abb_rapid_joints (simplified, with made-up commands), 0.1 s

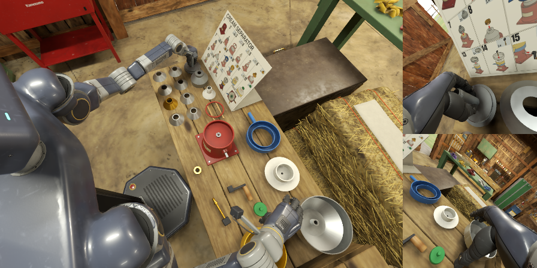R joints 97 41 -59 118 55 -79 -7, 423 -400 216, 25 0 -97, 97 0 25, 96, tips 15 -12 123, 21 106 124, 4 106 125, -13 107 122, -28 104 102. L joints 37 56 -43 40 27 -52 13, 677 432 36, 0 0 -100, -94 -35 1, 12, tips 15 -30 124, 24 -58 126, 6 -56 125, -9 -40 59, -21 -39 53. Torso joints 536. Base. Camera 229 -263 864, 23 32 -92, 80 -60 -1
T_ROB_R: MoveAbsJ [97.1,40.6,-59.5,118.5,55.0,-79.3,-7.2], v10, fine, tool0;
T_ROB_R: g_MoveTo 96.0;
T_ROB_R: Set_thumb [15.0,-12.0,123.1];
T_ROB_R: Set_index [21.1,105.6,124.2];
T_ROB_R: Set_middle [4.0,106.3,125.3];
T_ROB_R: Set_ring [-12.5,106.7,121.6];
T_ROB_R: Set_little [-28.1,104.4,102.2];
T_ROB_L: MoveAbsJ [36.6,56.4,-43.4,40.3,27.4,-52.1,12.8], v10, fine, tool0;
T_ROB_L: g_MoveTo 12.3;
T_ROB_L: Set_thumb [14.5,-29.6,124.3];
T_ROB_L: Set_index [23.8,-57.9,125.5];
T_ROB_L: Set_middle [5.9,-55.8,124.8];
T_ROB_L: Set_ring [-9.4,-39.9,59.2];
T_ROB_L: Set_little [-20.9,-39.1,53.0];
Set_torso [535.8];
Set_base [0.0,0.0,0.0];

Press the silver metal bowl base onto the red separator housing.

T_ROB_R: MoveAbsJ [97.2,40.5,-59.5,118.5,55.1,-79.3,-7.3], v10, fine, tool0;
T_ROB_L: MoveAbsJ [37.6,57.2,-43.0,44.4,27.4,-56.4,13.0], v200, fine, tool0;
T_ROB_L: g_MoveTo 0.0;
T_ROB_L: Set_thumb [16.5,-41.6,121.3];
T_ROB_L: Set_index [23.1,-51.4,123.4];
T_ROB_L: Set_middle [5.7,-52.1,123.0];
T_ROB_L: Set_ring [-10.4,-40.9,57.6];
T_ROB_L: Set_little [-21.0,-40.3,51.5];
